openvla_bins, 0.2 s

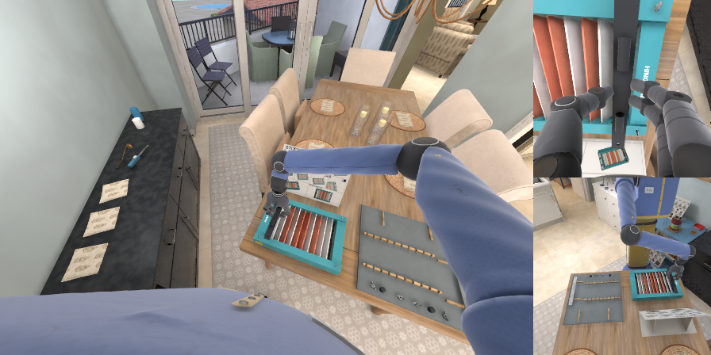R 53 192 964, 0 68 74, -93 -27 25, 25, tips 0 -26 177, 15 22 178, -15 22 178. Base. Camera 975, 0 -65 -76

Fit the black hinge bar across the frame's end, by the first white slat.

103 122 136 128 128 128 18 128 128 128 128 128 128 128 128 128 128 128 128
